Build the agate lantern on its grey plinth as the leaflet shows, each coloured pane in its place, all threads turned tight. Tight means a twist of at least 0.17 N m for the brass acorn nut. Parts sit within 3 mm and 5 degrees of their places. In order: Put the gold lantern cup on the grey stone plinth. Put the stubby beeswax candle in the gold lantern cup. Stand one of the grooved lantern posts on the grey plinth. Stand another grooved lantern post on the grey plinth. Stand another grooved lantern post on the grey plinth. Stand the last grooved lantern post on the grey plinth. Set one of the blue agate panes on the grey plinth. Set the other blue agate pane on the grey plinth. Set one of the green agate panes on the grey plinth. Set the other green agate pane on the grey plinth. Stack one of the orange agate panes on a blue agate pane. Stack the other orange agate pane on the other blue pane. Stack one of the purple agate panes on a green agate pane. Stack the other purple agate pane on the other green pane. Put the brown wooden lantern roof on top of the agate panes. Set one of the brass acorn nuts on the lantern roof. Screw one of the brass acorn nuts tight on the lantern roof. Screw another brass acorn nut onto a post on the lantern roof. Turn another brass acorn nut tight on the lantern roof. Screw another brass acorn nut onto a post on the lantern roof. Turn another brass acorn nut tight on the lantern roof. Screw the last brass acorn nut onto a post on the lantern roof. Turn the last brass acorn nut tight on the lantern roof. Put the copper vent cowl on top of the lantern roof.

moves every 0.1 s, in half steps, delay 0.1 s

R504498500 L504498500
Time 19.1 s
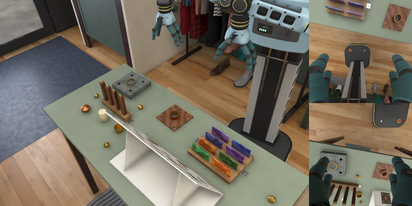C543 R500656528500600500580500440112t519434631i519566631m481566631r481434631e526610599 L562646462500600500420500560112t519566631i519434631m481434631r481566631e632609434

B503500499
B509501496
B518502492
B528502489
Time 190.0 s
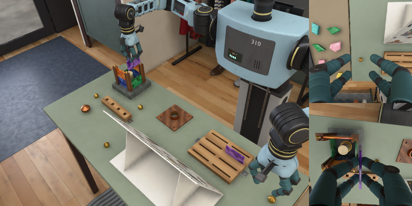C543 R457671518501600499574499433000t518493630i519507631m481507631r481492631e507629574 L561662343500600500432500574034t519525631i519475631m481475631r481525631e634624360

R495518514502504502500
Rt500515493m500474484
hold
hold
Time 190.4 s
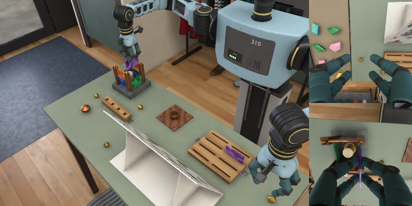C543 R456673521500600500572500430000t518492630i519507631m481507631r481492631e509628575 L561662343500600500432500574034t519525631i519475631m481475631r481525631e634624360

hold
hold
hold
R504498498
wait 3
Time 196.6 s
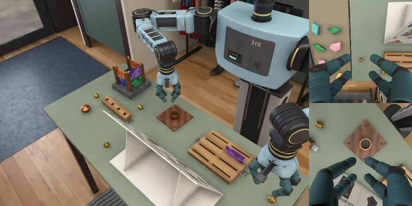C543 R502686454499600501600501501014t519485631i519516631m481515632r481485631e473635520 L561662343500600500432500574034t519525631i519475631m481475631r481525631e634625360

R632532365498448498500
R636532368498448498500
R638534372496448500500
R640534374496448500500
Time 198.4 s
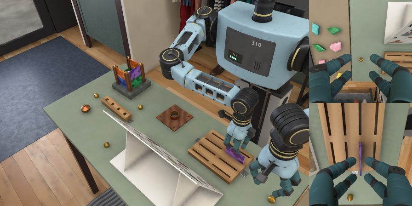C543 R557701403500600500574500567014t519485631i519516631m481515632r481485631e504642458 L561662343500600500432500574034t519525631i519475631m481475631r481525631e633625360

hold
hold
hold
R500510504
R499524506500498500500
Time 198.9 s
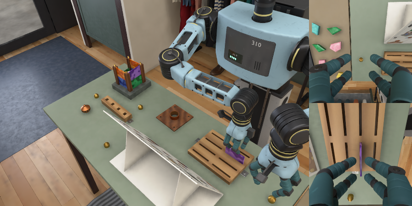C543 R557701403500600500574500567014t519485631i519516631m481515632r481485631e503642458 L561662343500600500432500574034t519525631i519475631m481475631r481525631e633625360

R499538506
R500544504
R500540504
R500532504t500504501i500495500m500494500r500506500
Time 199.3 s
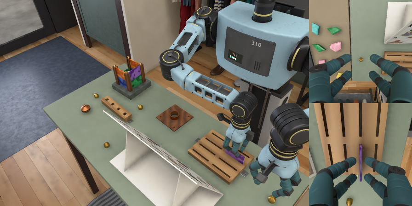C543 R557706403500600501574500568014t519485631i519516631m481515632r481485631e504645458 L561662343500600500432500574034t519525631i519475631m481475631r481525631e633625360

R500520504
R500514504t500505500i500495500m500494500
Rt500506500i500495500m500494500r500506500
Rt500506500i500495500m500494500r500506500
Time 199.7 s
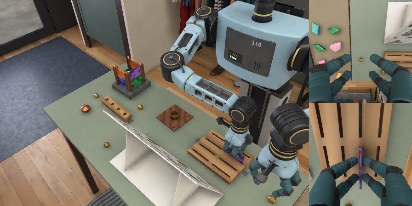C543 R557710403500600501574500568006t519489632i519511631m481510632r481489631e504647459 L561662343500600500432500574034t519525631i519475631m481475631r481525631e633625360

Rt500504500i500495500m500499500r500501500
Rt500504498i500493497m500492496r500507497
R500502502t500510494i500484491m500482490r500516491
Rt500516490i500476485m500474484r500525485
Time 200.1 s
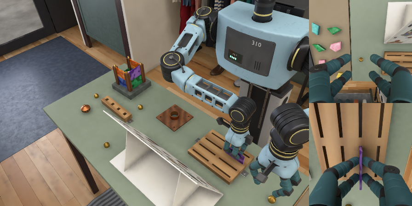C543 R557710403500600500574500568001t519492632i519509632m481509632r481491632e504647459 L561662343500600500432500574034t519525631i519475631m481475631r481525631e633625360

Rt500517490i500476485m500474484r500525484
Rt500516491r500525485
Rt500515492
R500492502
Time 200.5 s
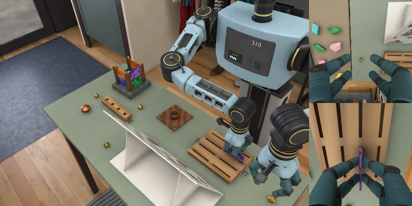C543 R557711403500600500574500568000t519493630i519508631m481507631r481492631e504647459 L561662343500600500432500574034t519525631i519475631m481475631r481525631e633625360

R500484502
R500466502
R499454506
R489456513498504500500
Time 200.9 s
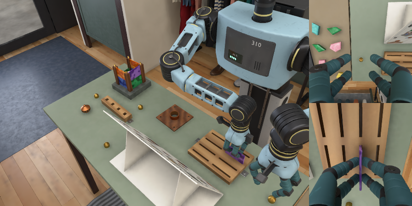C543 R557708403500600500574500568000t519493630i519508631m481507631r481492631e504646458 L561662343500600500432500574034t519525631i519475631m481475631r481525631e633625360

R474464526500508500500
R445468549500518500500
R419466571500526500500
R395458593500534500500
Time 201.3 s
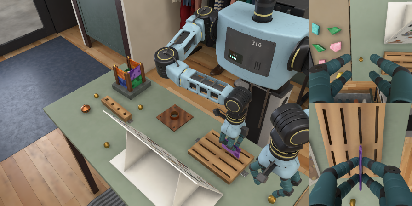C543 R551702408500600500578500563000t519493630i519508631m481507631r481492631e499643461 L561662342500600500432500574034t519525631i519475631m481475631r481525631e633625360

R380454606502538500500
R375452615502540500500
R375452619502542500500
R375452623502542500500
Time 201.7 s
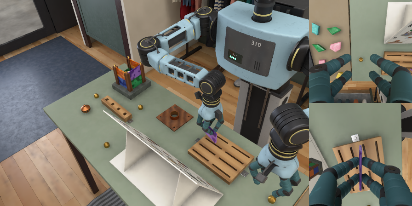C543 R533695424501600499589500546000t519493630i519508631m481507631r481492631e483640479 L561662343500600500432500574034t519525631i519475631m481475631r481525631e634625360

R376452626504542500500e449468666
R378454628504542500500
R380454630504544500500
R380454630502544500500
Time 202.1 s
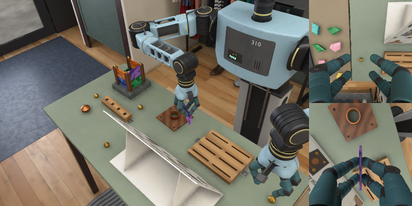C543 R513687443501600499597500524000t519493630i519508631m481507631r481492631e473636506 L561662343500600500432500574034t519525631i519475631m481475631r481525631e634624360

R382454632502544500500
R384456634504544502500
R385456636504544502500
R387458637504544500500
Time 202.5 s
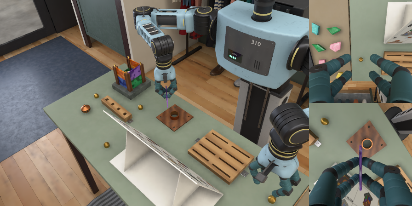C543 R493680464501600499600499500000t519493630i519508631m481507631r481492631e476632536 L561662343500600500432500574034t519525631i519475631m481475631r481525631e634624360

R389458639502544500500
R391460641502542500500
R393462643502544502500
R395464643502544502500
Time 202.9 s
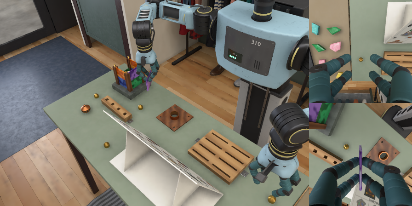C543 R475673485501600499597499476000t519493630i519508631m481507631r481492631e488630558 L561662343500600500432500574034t519525631i519475631m481475631r481525631e634624360

R397466645502544500500e565500560
R397468647502544500500e554504543
R398472650502544500500e543506532
R402480652504544500500
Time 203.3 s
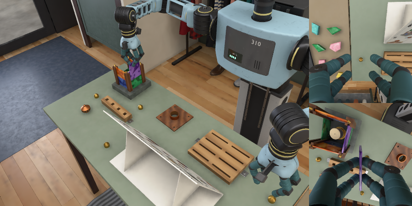C543 R458668508501600499589499454000t519493630i519508631m481507631r481492631e500629569 L561662343500600500432500574034t519525631i519475631m481475631r481525631e634624360

R406490648504542502500
R420506631504538502500
R438522607502530502500
R460536571502520502500
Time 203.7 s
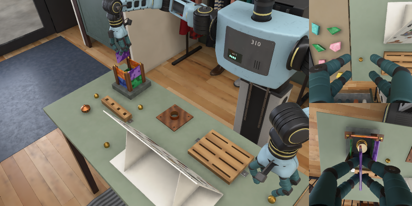C543 R442668532501600499575499434000t519493630i519508631m481507631r481492631e505629573 L561662343500600500432500574034t519525631i519475631m481475631r481525631e633624360

R480540540
R492530517
R499516506
hold
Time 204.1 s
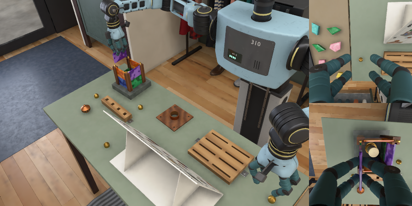C543 R439673537501600499572499430000t519493630i519508631m481507631r481492631e506629573 L561662343500600500432500574034t519525631i519475631m481475631r481525631e633624360

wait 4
R504498500
R504498498
hold
hold
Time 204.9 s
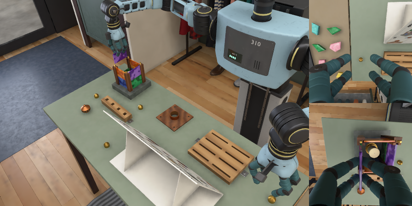C543 R439673537500600500572500430000t519493630i519508631m481507631r481492631e506628574 L561662343500600500432500574034t519525631i519475631m481475631r481525631e633624360

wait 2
R504502500
R506508501
R506512501500498500500
R506512501
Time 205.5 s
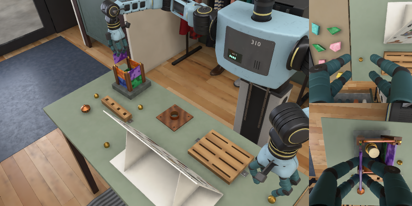C543 R440674537500600500572500430000t519493630i519508631m481507631r481492631e506628574 L561662343500600500432500574034t519525631i519475631m481475631r481525631e633624360

R504512500
R504512500
R504512500
R504510500e500510502
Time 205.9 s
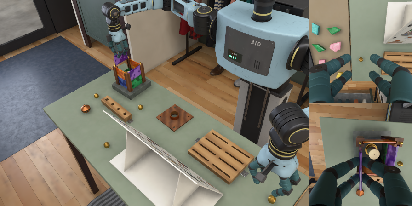C543 R440676537500600500572500431000t519493630i519508631m481507631r481492631e507628574 L561662343500600500432500574034t519525631i519475631m481475631r481525631e633624360

R502508500t500514493m500474484e500508500
R502504500
hold
hold
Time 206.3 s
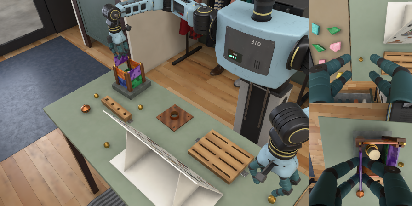C543 R440678537500600500572500431000t519493630i519508631m481507631r481492631e507629574 L561662343500600500432500574034t519525631i519475631m481475631r481525631e633624360

hold
R504508500
R504522500
R502542500
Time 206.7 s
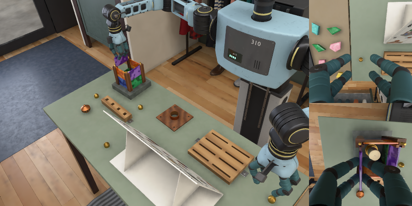C543 R440679537500600500572500431000t519493630i519508631m481507631r481492631e507629574 L561662343500600500432500574034t519525631i519475631m481475631r481525631e633624360

R502556500
R502554502
R502544502
R504528500
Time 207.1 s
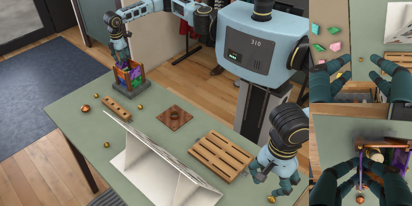C543 R440687537501600500572499431000t519493630i519508631m481507631r481492631e507629574 L561662343500600500432500574034t519525631i519475631m481475631r481525631e633624360

R504518500
hold
hold
hold
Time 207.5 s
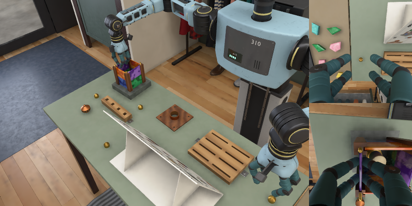C543 R440690537500600500572500431000t519493630i519508631m481507631r481492631e507629574 L561662343500600500432500574034t519525631i519475631m481475631r481525631e633624360

R502498500t500511495i500482490m500480488r500519489
R502496500t500504498i500494497m500493497r500507497
Rt500499500i500501500m500501500r500499500
R502496500t500497500i500503500m500503500r500497500
R502496500t500495500i500505500m500505500r500495500
Rt500494500i500505500m500506500r500494500
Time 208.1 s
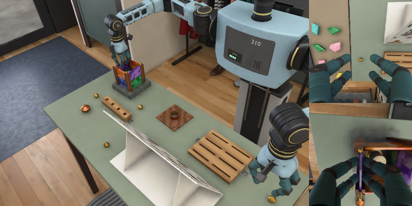C543 R440690537500600500572500431004t519490631i519511631m481510632r481490631e507629574 L561662343500600500432500574034t519525631i519475631m481475631r481525631e633624360

Rt500496500m500505500r500496500
Ri500502500m500502500
R502496500t500494500i500506500m500506499r500494500
R502482498t500483501i500517500m500517500r500483500
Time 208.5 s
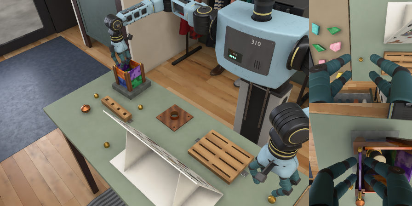C543 R440690537500600500572500431013t519485631i519515631m481515632r481485631e507629574 L561662343500600500432500574034t519525631i519475631m481475631r481525631e633624360

R505464494500498500500t500481500i500519500m500519500r500481500
R512438479500494500500t500486500
R524418458500488500500
R541420421500480500500i500503500e485506493
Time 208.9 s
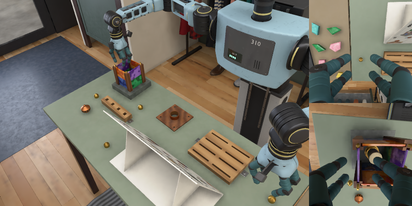C543 R441684535500600500574500432049t519467631i519532631m481532631r481468631e507629574 L561662343500600500432500574034t519525631i519475631m481475631r481525631e633624360

R560438389500470500500
R576468368500464500500
R587496359500460500500
R595520358500458498500
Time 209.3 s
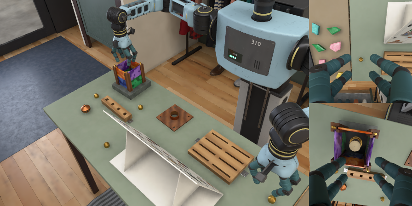C543 R450675518499600500583501445052t519466631i519534631m481534631r481466631e504629572 L561662343500600500432500574034t519525631i519475631m481475631r481525631e633624360

R603536361500458498500
R608550367498458498500
R612560373498458498500
R617566382498458498500
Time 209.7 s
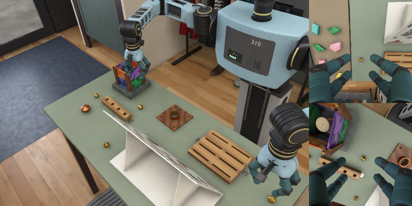C543 R465681496499600501594501465052t519466631i519534631m481534631r481466631e496629567 L561662343500600500432500574034t519525631i519475631m481475631r481525631e633624360

R621570386498460498500
R624576395496460498500e432524412
R623580401496462498500e435530400
R620580410496464498500e441534394
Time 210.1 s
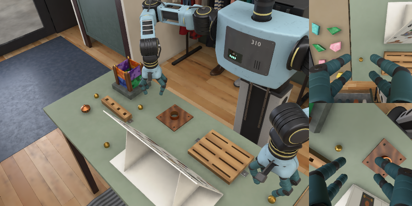C543 R486694475499600501599501489052t519466631i519534631m481534631r481466631e483633551 L561662343500600500432500574034t519525631i519475631m481475631r481525631e634624360

R611578424498468498500e449538393
R587566444498476498500
R561552463498484498500
R536532481498490500500
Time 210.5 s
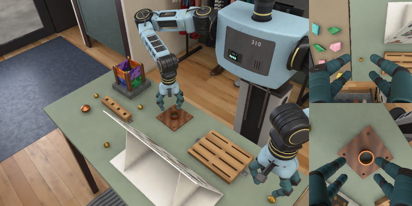C543 R501705465500600501600500504052t519466631i519534631m481534631r481466631e476639536 L561662343500600500432500574034t519525631i519475631m481475631r481525631e634624360

hold
R508506499
hold
hold
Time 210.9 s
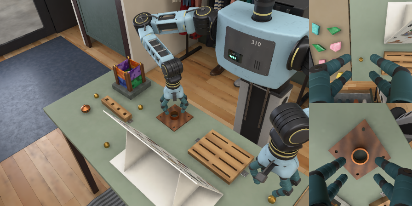C543 R503707464500600501600500506052t519466631i519534631m481534631r481466631e476640534 L561662343500600500432500574034t519525631i519475631m481475631r481525631e634624360

hold
hold
hold
R500500504
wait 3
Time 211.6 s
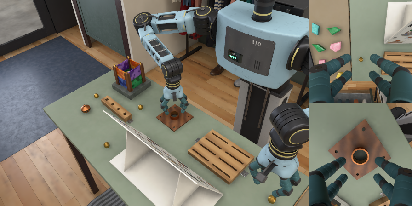C543 R503707464500600500600500506052t519466631i519534631m481534631r481466631e476640534 L561662343500600500432500574034t519525631i519475631m481475631r481525631e634624360

hold
R500514502
R500528502
R500546502
R502554502498500500500
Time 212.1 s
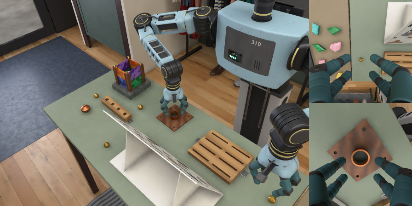C543 R503710464500600501600500506052t519466631i519534631m481534631r481466631e476641534 L561662343500600500432500574034t519525631i519475631m481475631r481525631e634624360

R502550502
R502538502
R502526502
R502516502t500506500i500494500m500494500r500506500
